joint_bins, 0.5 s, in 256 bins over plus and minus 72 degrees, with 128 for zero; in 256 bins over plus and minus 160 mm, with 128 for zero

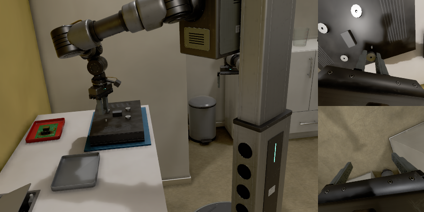R joints 11 10 26 86 21 -101 -1, 425 -503 25, 0 0 -100, 74 68 0, 110. L joints 69 45 -92 96 -74 -17 159, 480 330 111, 0 0 -100, -35 94 0, 24. Torso joints 834. Base. Camera -702 972 645, 72 -59 -37, -65 -76 -6

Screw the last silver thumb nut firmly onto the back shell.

128 128 128 128 128 128 128 255 124 127 127 127 132 125 126 47 128 128 128 128
